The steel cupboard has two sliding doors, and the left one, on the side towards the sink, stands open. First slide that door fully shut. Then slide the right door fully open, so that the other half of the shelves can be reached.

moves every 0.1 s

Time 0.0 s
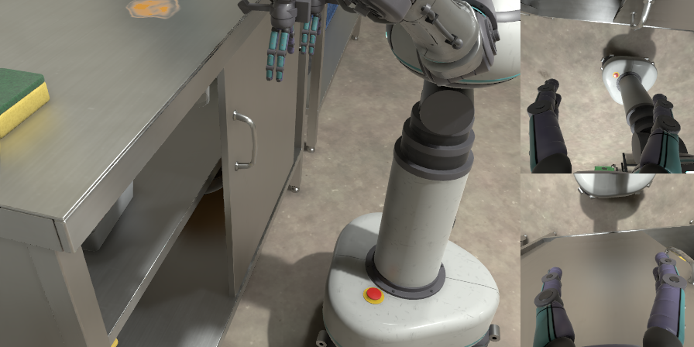C538 R528609497500600500472500404083t500450596i508549597m492549597e563533525 L511593438500600500528500596083t500550596i508451597m492451597e536544389

hold
L503504499t500496500i500504500m500504500
L506511498t500493500i500507500m500507500
L507524498501500502500t500490500i500510500m500510500
L506539499502501504500t500489500i500511500m500511500
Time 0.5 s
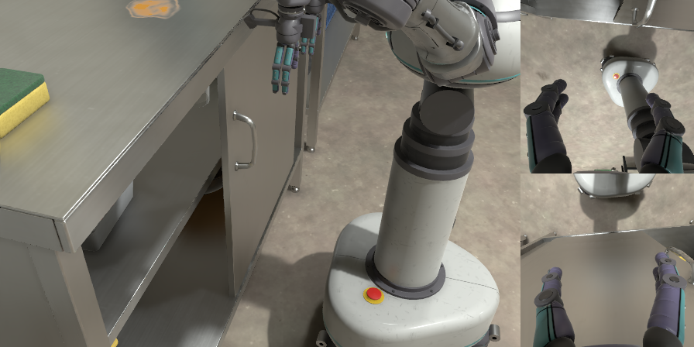C538 R528609497500600500472500404083t500450596i508549597m492549597e563533525 L514601438498600501529500596071t500542596i508459597m492459597e535545387

L502545502504503508500t500491500i500511500m500511500
L495545506507505513500t500493500i500511500m500511500
L490542509508505516500t500494500i500511500m500511500
L489538510508505517500t500495500i500504500m500504500
L489534510508506517500t500494500i500504500m500504500
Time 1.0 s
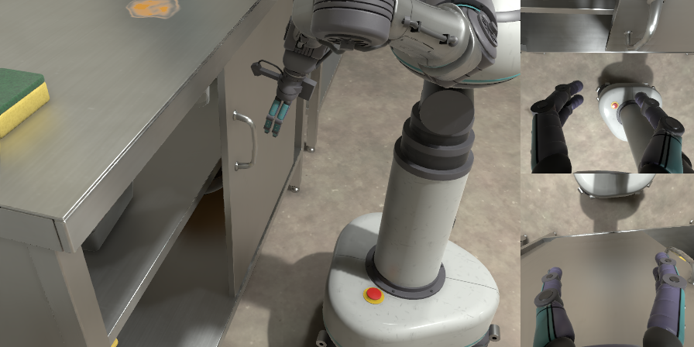C538 R528609497500600500472500404083t500450596i508549597m492549597e563533525 L509624442473595514537497593048t500532596i508472597m492472597e528552389

L490532510509506516500t500497500i500501500m500501500e484529501
L492530511509506517500t500491499i500512498m500512498e484536499
L494527511509506517500t500502500i500501500m500501500e487538499
L496523510509506517500t500500499
L497520509508506517500t500495499i500501500m500501500
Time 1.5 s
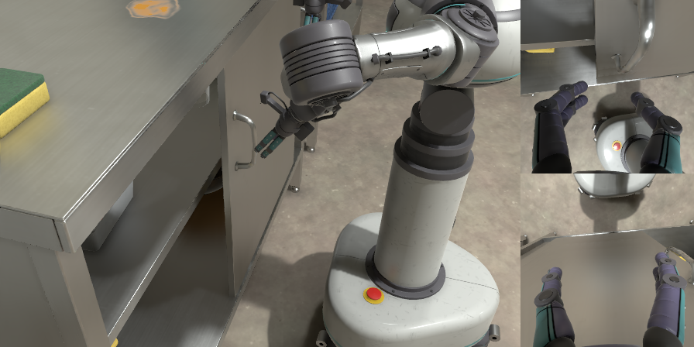C538 R528609497500600500472500404083t500450596i508549597m492549597e562533524 L506639447449579533549495587041t500528596i508476597m492476597e521571389

L500516508508506517500t500498500i500498500m500498500
L504511508509505517500
L507505507509505517500
L509501506508505516500
L509498504506505512500
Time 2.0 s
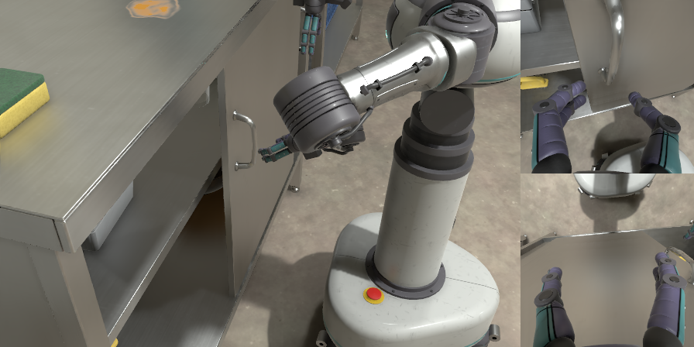C538 R528609497500600500472500404083t500450596i508549597m492549597e562533524 L509643451432555548557499582040t500526596i508475597m492475597e520586389

L507496502504503508500
L504497501502501504500
hold
hold
L499499501
L496499503t500496500i500504500m500504500
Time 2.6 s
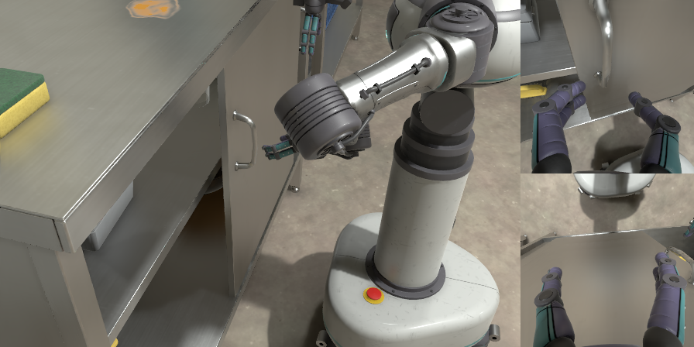C538 R528609497500600500472500404083t500450596i508549597m492549597e562533524 L510642452430550551559500581040t500526596i508475597m492475597e521588389

L492499505t500495500i500505500m500505500
L488499508t500495500i500505500m500505500
L486501511t500495500i500505500m500505500
L485504512t500495500i500505500m500505500
L486505510t500495500i500505500m500505500
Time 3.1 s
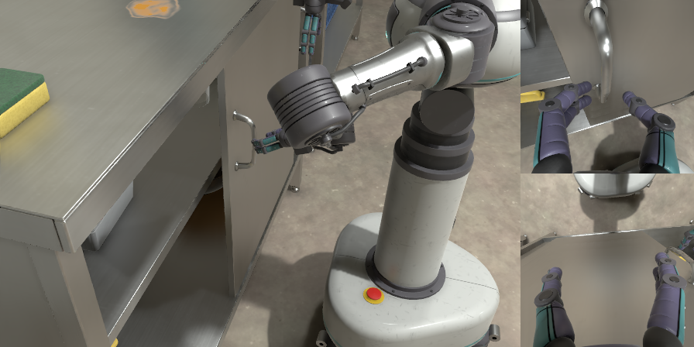C538 R528609497500600500472500404083t500450596i508549597m492549597e562533524 L503643457430550551559500581027t500520596i508481597m492481597e518587393

L489505508t500494500i500505500m500505500
L492505507t500494500i500505500m500505500
L495503504t500494500i500505500m500505500
L497501502t500494500i500505500m500505500
Lt500494500i500505500m500505500
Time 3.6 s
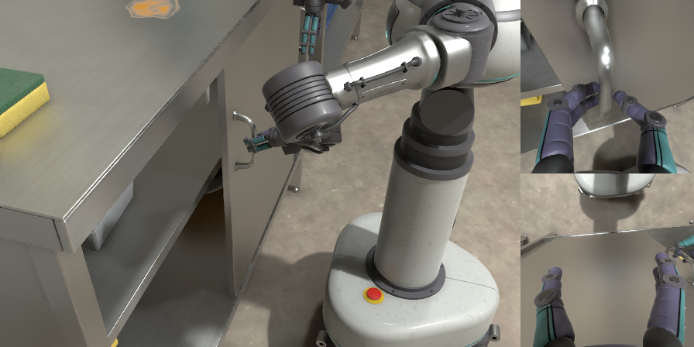C538 R528609497500600500472500404083t500450596i508549597m492549597e562533524 L499645460430550551559500581012t500511596i508488597m492488597e516588397

L500500500t500494500i500505500m500505500
Lt500494500i500505500m500505500
Lt500494500i500505500m500501500
R501500501t500502500i500499500m500499500 L500500499t500499500i500505500
R502501506501500501500t500505500i500495500m500495500 L498500492t500498499m500503499
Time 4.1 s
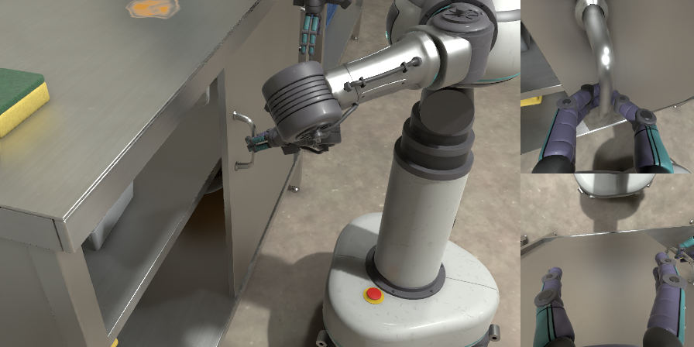C538 R528610497500600500472500404083t500451596i508549597m492549597e563533525 L499645460430550551559500581002t500505597i508495597m492490598e516588397

R504503514501501502500t500508500i500492500m500492500 L495500482500498501500t500492496i500504498m500508497
R507506525502502504500t500510500i500490500m500490500 L490500468500496501500t500483491i500508495m500512495
R510509535503502506500t500510500i500489500m500489500 L487500457500495500500t500479488i500510494m500513494
R512510539504502506500t500508500i500489500m500489500 L485500450500495500500i500508495
R512510539504502506500t500507500i500489500m500489500 L485500446500495500500t500484490m500514493
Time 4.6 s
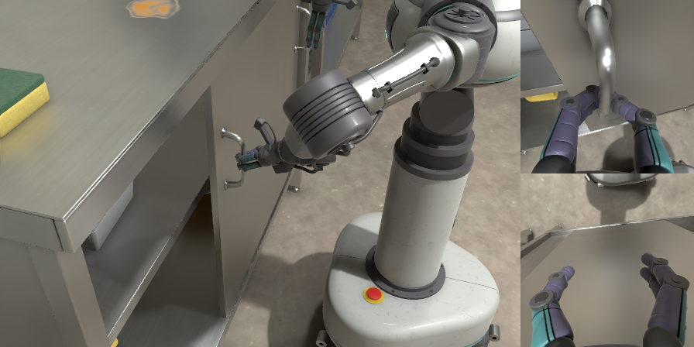C538 R532613512492600504469502405060t500464596i508535597m492535597e569531530 L493645442427550547554500584000t500502595i508500594m492494597e525584382

R512510540504503507500t500505500i500490500m500490500 L486500444500494499500t500487492m500514492
R512510540504503507500t500505500i500496500m500496500 L486500444500494499500t500488493
R511510540504503507500t500506500i500497500m500497500e507497500 L486500445500494500500m500515492
R510511539504503508500t500501500i500496499m500496499e498497490 L486500446500494500500
R510511535504503507500t500516497i500483496m500483496 L488500450500494500500
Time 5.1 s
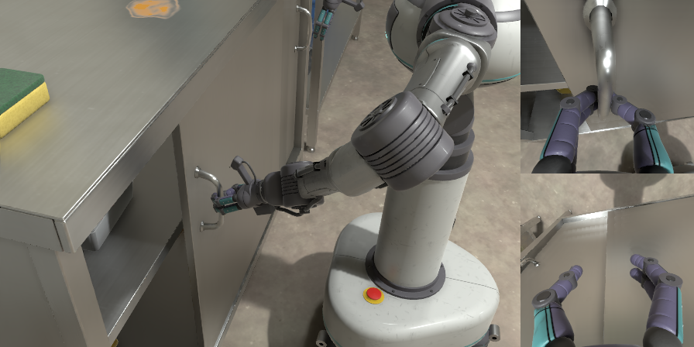C538 R537620534478597512463503407044t500471597i508526597m492526597e573529530 L484645413422550539545500589000t500502595i508500594m492495596e544584368

R510509530503502505500t500499500i500499500m500499500e466505450 L490500455500495500500
R509507529503502506500t500501500e464515461 L490500457500496500500
R508508534504503509500t500498500i500507501m500507501 L489499453500495500500
R508509538505503510500t500499500i500504500m500504500 L487500448500494499500
R508510539506503510500 L486500444500493499500
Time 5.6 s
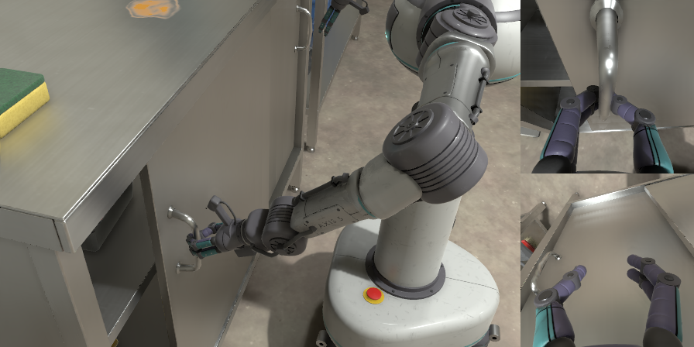C538 R542625553466592519458504409038t500475596i508524597m492524597e556536517 L477645388419549532537500593000t500502595i508500594m492496596e550585365

R509511540506504510500t500499500 L487500444500493499500
R509512541506504511500 L488501447500494499500
R509513540507504512500 L490501451500495499500
R507513537507505512500 L492500458500495500500
R506511534507505512500 L494500466500496500500t500488494m500515491
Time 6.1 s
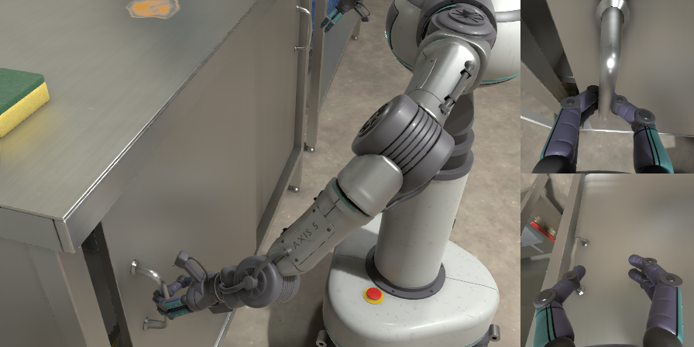C538 R545631575450580533450505413040t500474596i508525597m492525597e551550535 L469645362416550524527500596000t500502595i508500594m492495597e541585369

R505510531507505513500 L497500475500497499500
R503510527507505513500 L499500482
R501510522506505513500 L500500487
R499509518506505512500 L501500491500499500500
R498507514506504511500 L502500493
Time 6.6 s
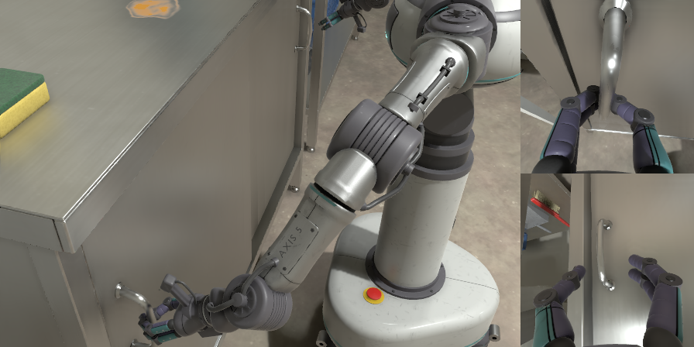C538 R546637589437562547442502419040t500474596i508525597m492525597e554562548 L467645354416550522525499597000t500502596i508500594m492495597e536588373

R497505510506504511500 L502500493499499500500i500507497m500516490
R497503505505503508500 L502500492
R498502502503502504500 L502500492t500486492m500513491
R499500500501501502500 L502500492
L502499492500499500500t500483491m500510493
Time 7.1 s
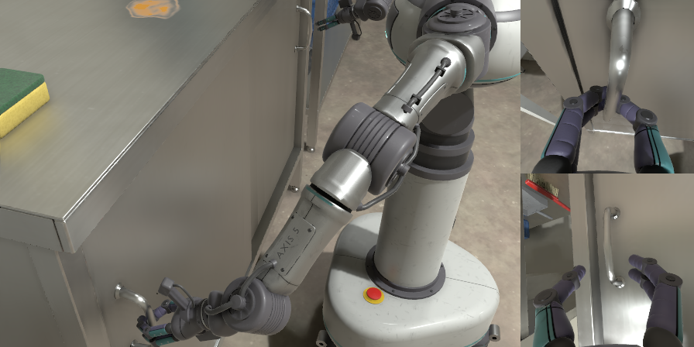C538 R545639592432550554438500422040t500474596i508525597m492525597e555567551 L466645353416550521524500597000t500506597i508503594m492500595e535590374

R501499499
Lt500480488m500507496
L503500493500499499500
hold
Lt500480489
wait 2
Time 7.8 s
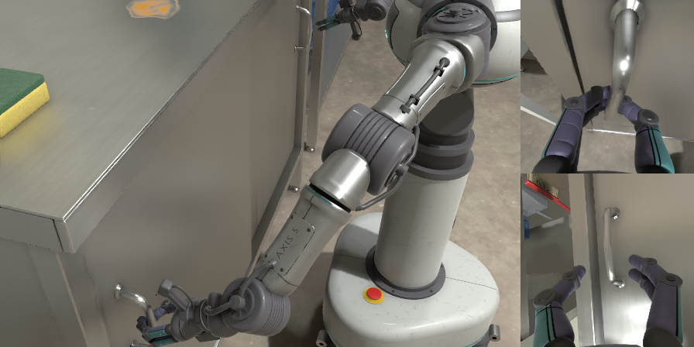C538 R545639592432550554438500422040t500474596i508525597m492525597e556567551 L466645353416550521524500597000t500507597i508504593m492500595e534591374

R499498498
hold
hold
Lt500481489m500506496
R497501501t500504500i500496500m500496500 L504499493t500490496i500502499m500503498
R493504504t500505500i500495500m500495500 Lt500501500i500499500m500499500
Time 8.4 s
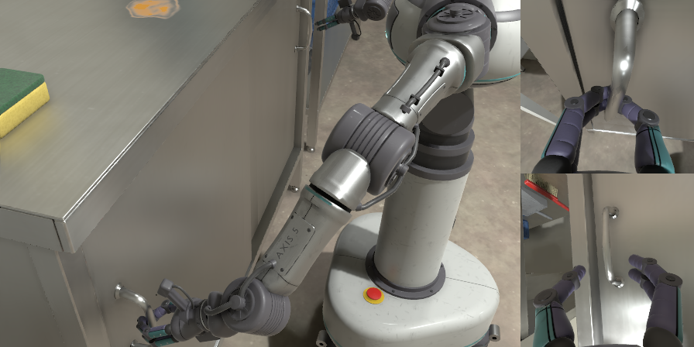C538 R544639592432550554438500422039t500474596i508525597m492525597e555568551 L466645353416550521524500597000t500508597i508504593m492500595e535590374

R489508508t500505500 L505499494
R486510511t500505500i500495500m500495500 L505498495
R486511511t500505500i500495500m500495500 L510495495t500495498i500498500m500499500
R488510510t500505500i500495500m500495500 L517491494i500498500m500498500e521486484
R491506507t500505500i500495500m500495500 L523488496t500495497i500494500m500494500e536485476
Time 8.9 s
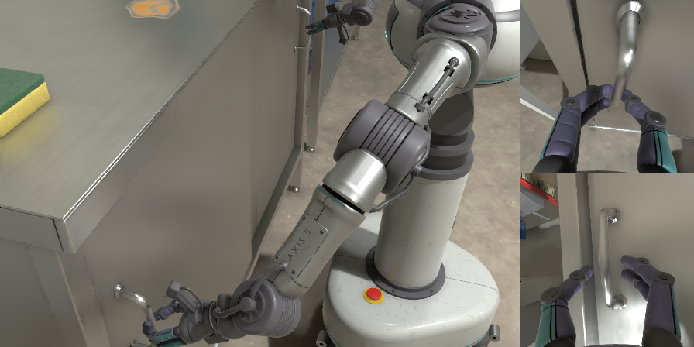C538 R537644598432550554438500422024t500482596i508517597m492517597e554573551 L470643350416550520523500597008t500518599i508500594m492498595e539587370

R494504505t500505500i500495500m500495500 L525486501t500496496i500488501m500490501e549493475
R496504504t500505500i500495500m500495500 L524486506t500505498i500484502m500487501e550500480
R497502503t500505500i500495500m500495500 L524484508t500509499i500484502m500485501e543494487
R498501502t500505500i500495500m500495500 L526483512t500511500i500485501m500485501e536486491
R498501501t500505500i500495500m500495500 L523483513t500512500i500486501m500486501e530484496
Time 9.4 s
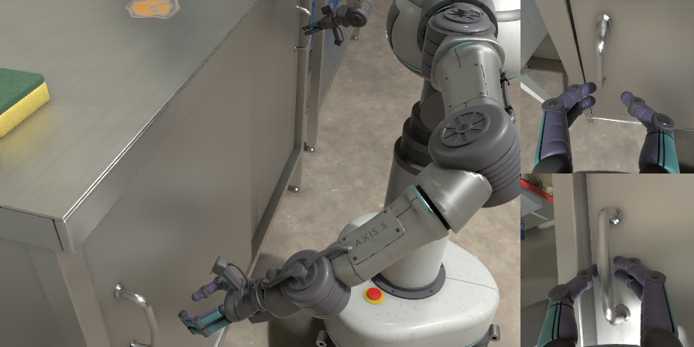C538 R535646600432550554438500422011t500489596i508511597m492511597e554575552 L484635354416550520523500597027t500520596i508483596m492482596e563582361

Rt500505500i500495500m500495500 L515487511t500512500i500486500m500487500e520488498
Ri500495500m500495500 L508494508t500512500i500487500m500487500e509493500
R500500500t500500499i500495500m500495500 L504498504t500509500i500490500e503496500
R500500500i500495500m500495500 Le500499500
Rt500506498i500497499m500498499
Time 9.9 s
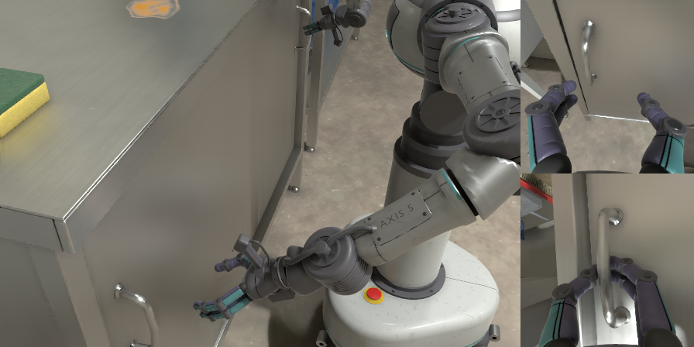C538 R534646600432550554438500422003t500491596i508505597m492504597e554576552 L489632357416550520523500597058t500535596i508466597m492466597e569578361

Rt500511496i500495497m500496497
hold
R500500499t500511496i500493496m500496498
R498500492500499500500i500491495m500496498
R496499483500497500500t500510495i500489494m500495498
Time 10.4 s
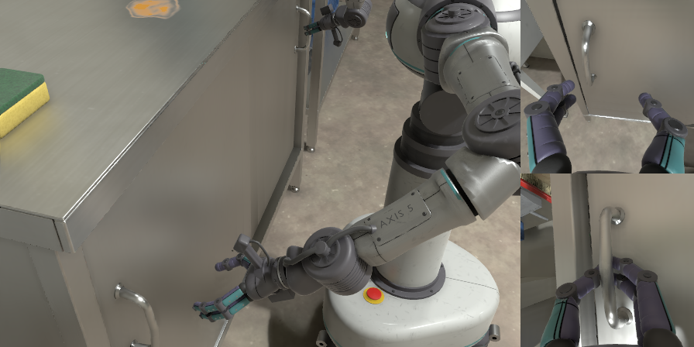C538 R534646599432550554438500421000t500495596i508505596m492500595e554575551 L488631357416550520523500597060t500536596i508465597m492465597e569578361

R492499470500495500500t500512493i500489494m500495497
R488500458500494500500t500513493i500488494m500494497
R486500450500494500500t500514492m500494497
R485499446500493500500i500487493m500494497
R485499445500492500500t500512493m500494497e486494477
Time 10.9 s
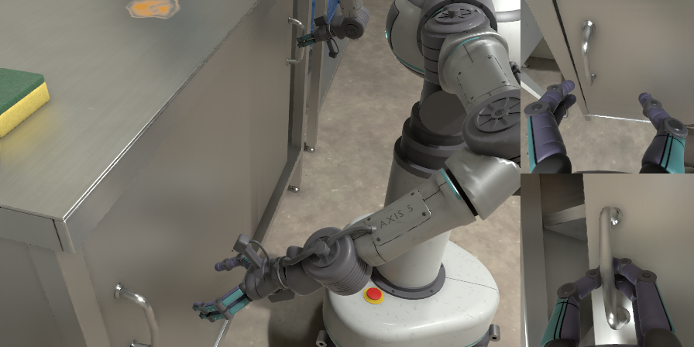C538 R527646577426550546447500415000t500497595i508504596m492499594e547573541 L488632357416550520523500597060t500536596i508465597m492465597e569578361

R485500445500492499500i500487493
R486500445500492499500m500494497
R485499444500492500500
R486499444500492500500
R486500444500492500500
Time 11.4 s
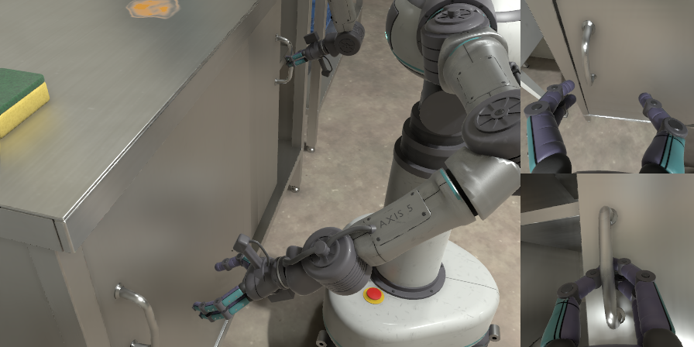C538 R518646547421550535460500408000t500497595i508503596m492499594e540571526 L488632357416550520523500597060t500536596i508465597m492465597e569579361

R486500445500492500500
R486500444500492499500e496497476
R486500444500492499500e499499490
R486499444500492500500e499500492
R487499447500493500500e498502491
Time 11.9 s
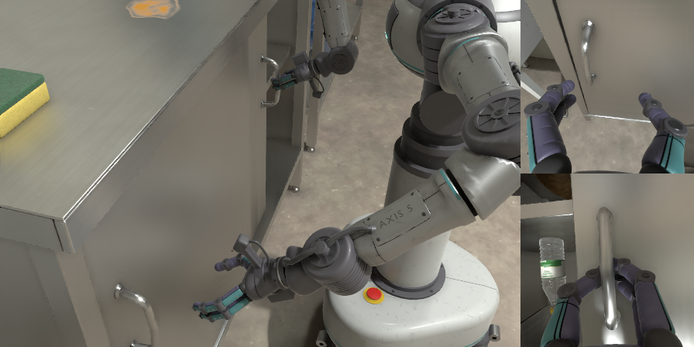C538 R509646518416549524473500404000t500497595i508503596m492498594e538570515 L488632357416550520523500597060t500536596i508465597m492465597e569579361

R488500450500493499500e498504492
R491500458500494499500e499508495
R493499465500495500500e499507496
R496499474500496500500i500487493m500494497e499506498
R498500481500497499500e499504499
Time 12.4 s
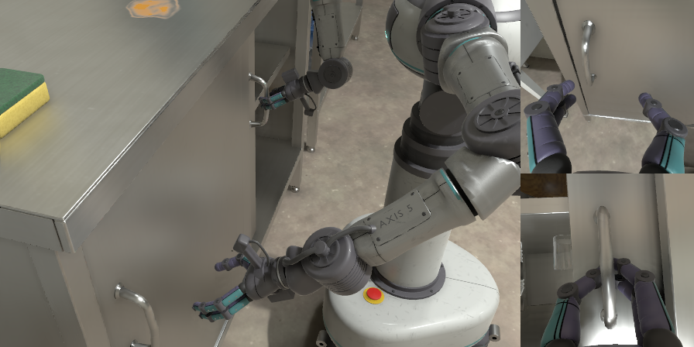C538 R503646498414549516482500402000t500497595i508503596m492498594e537574513 L488632357416550520523500597060t500536596i508465597m492465597e569578361

R500500488500498499500
R501500491
R502499493500499500500i500487492
R502499493
R502500493
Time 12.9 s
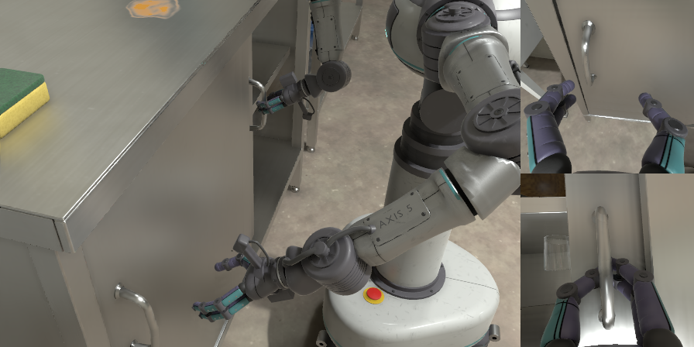C538 R502646494414550514484500401000t500496595i508501596m492498594e537574511 L488632358416550520523500597060t500536596i508465597m492465597e569578361

R502500493500498499500e500502503
R502499493t500515492i500491494e500503506 L500500500
R502499493e500503504
Re500503501
Ri500493495
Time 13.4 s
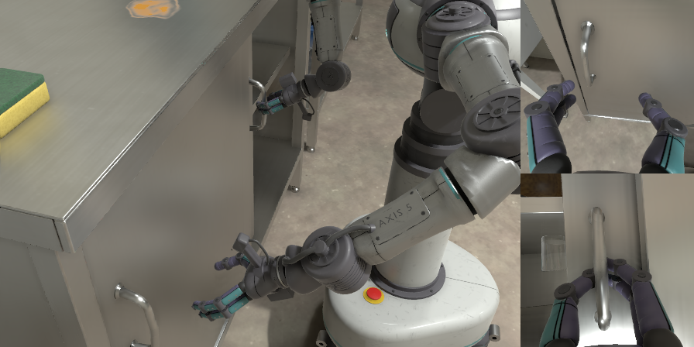C538 R502646493414550513485500401000t500493596i508499595m492496593e537576514 L488632358416550520523500597060t500536596i508465597m492465597e569578361

hold
Rt500517491
Rt500514493i500495496m500497498
Rt500506498i500498499m500499499
R503499493t500499500i500501500m500501500
R503499494
R503498496i500501500m500502501
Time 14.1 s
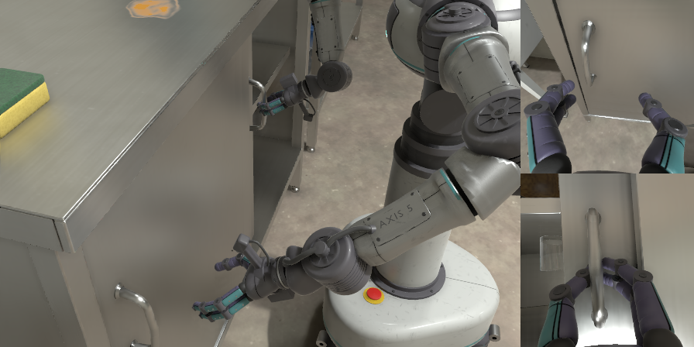C538 R503646492414550513485500401002t500485598i508500595m492497593e537576513 L488632357416550520523500597060t500536596i508465597m492465597e569578361

R508495497t500505498i500501500m500502500
R516491497t500504498i500503500m500503500 L501499499
R527484499t500503497i500509500m500510501 L501499499
R537478504t500502496i500513501m500515501
R537478512t500493498i500515501m500518502e503486510
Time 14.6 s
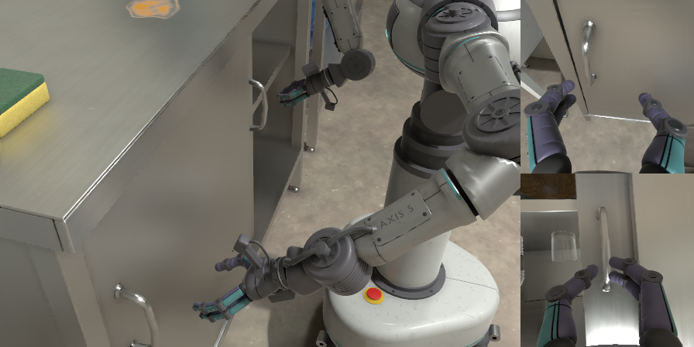C538 R516638493415550513486500401012t500486595i508510596m492509595e538571514 L488631357416550520523500597060t500536596i508465597m492465597e569578361

R532480517t500489500i500515501m500516502e504489514
R522485516t500487501i500514501m500514501
R513491512t500488501i500514501m500513501
R506496507t500488500i500513500m500513500 L500500500
Rt500490500i500511500m500512500
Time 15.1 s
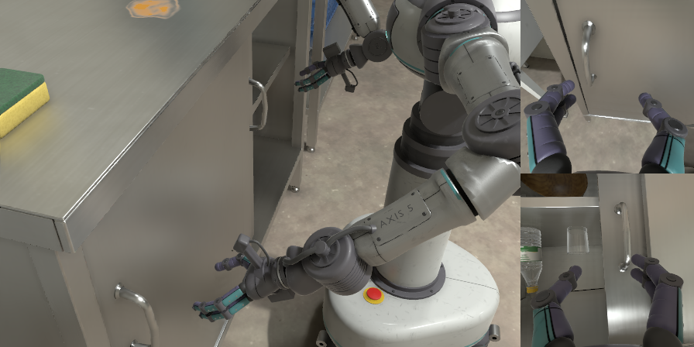C538 R524633499415550513485500401050t500468596i508529597m492529597e539566519 L488631357416550520523500597060t500536596i508465597m492465597e569578361

Rt500494500m500508500
R500500500
Ri500502500
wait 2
R500501501
hold
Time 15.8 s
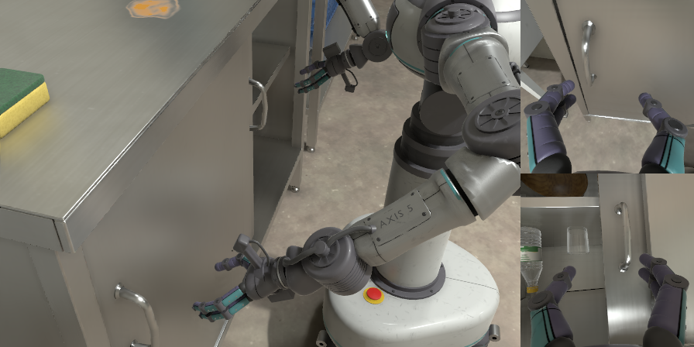C538 R524633500414550513485500401060t500464596i508535597m492535597e539566519 L488631357416550520523500597060t500536596i508465597m492465597e569578361

hold
hold
hold
hold
hold
